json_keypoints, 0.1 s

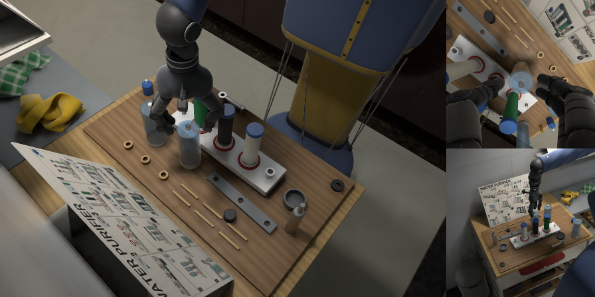R 714 -110 165, 0 1 -100, 57 -82 -1, 63, tips 0 -44 177, 15 42 178, -15 42 178. Camera 1069 230 760, -48 -32 -82, -60 80 4
{"arm": {"points": [714.4, -111.2, 284.5, 690.1, -76.1, 164.9, 737.9, -144.3, 164.2], "thumb": [0.0, -43.6, 176.9], "index": [15.2, 42.1, 177.9], "middle": [-15.2, 42.3, 178.0]}}

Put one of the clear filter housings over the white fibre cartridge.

{"arm": {"points": [714.6, -111.1, 274.1, 691.8, -78.0, 154.4, 736.8, -142.3, 153.8], "thumb": [0.0, -38.6, 176.9], "index": [15.2, 38.1, 177.9], "middle": [-15.2, 38.4, 178.0]}}
